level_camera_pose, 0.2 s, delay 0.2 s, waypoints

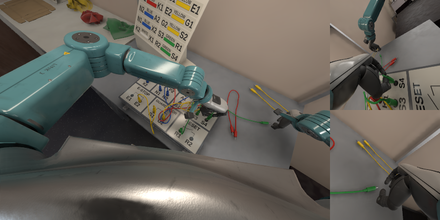R 524 496 173, 0 100 0, 81 0 59, 9, tips 18 30 106, 18 64 108, 7 43 74. L 195 433 185, 9 100 -1, -99 9 9, 0, tips 17 -39 106, 18 -57 108, 6 -45 63. Base. Camera 1353, 0 90 44, 100 0 0
R631624293500600500581500559009t500500500i500500500m500500500 L549608296509600499401509509000t500500500i500500500m500500500 B500500500

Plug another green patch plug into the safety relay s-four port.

Ri500499499 Lt502491495i502510494 B500501500
